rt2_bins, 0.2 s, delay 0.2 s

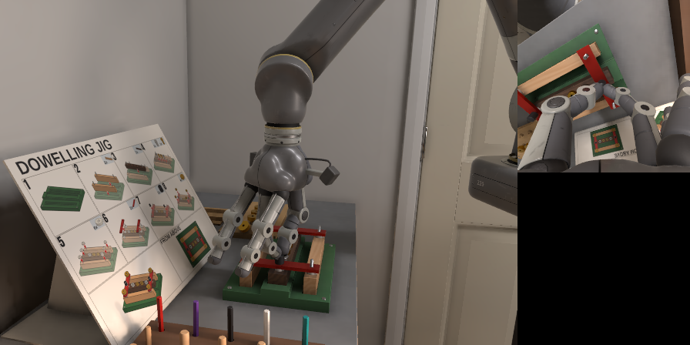R 567 -1 954, 1 0 -100, 80 60 1, 0, tips 0 -12 175, 30 118 163, 0 7 178, -30 117 163. Base. Camera 743 673 1243, -20 -95 -23, -98 20 2

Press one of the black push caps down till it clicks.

0 125 120 135 128 128 128 254 128 128 128 128 128 127 128 128 128 128 128 128 128 128 128
